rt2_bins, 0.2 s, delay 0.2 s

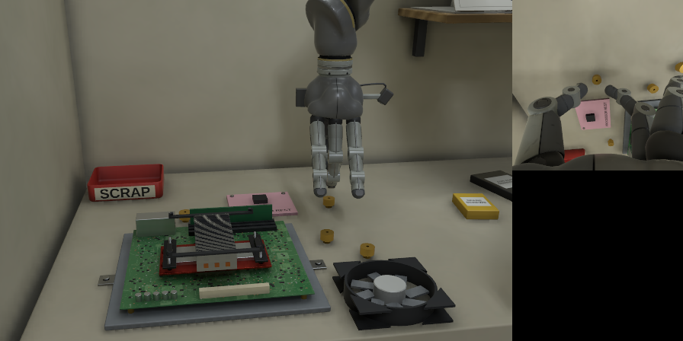R 570 -130 70, -1 2 -100, -52 86 2, 30, tips 0 -30 175, 30 121 160, 0 23 178, -30 125 157. Base. Camera 202 707 398, 50 -80 -34, -85 -53 0

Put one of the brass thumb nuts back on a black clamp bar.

0 128 128 128 128 128 128 203 128 128 128 128 128 128 128 128 128 128 128 128 128 128 128
